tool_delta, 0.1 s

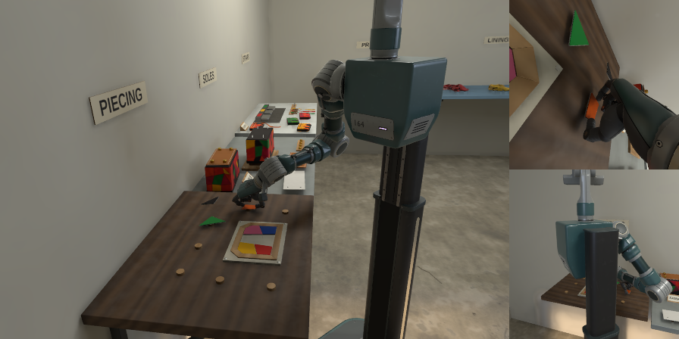R -42 618 1189, 10 91 40, -97 -1 24, 25, tips 16 19 106, 16 74 107, 7 44 68, -10 40 60, -21 40 54. Base. Camera 1446, -2 36 93, 100 4 0

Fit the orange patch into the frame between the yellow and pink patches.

R505498489497500493496t500502499i500497499m500500499r500501498l500500500 B500500500
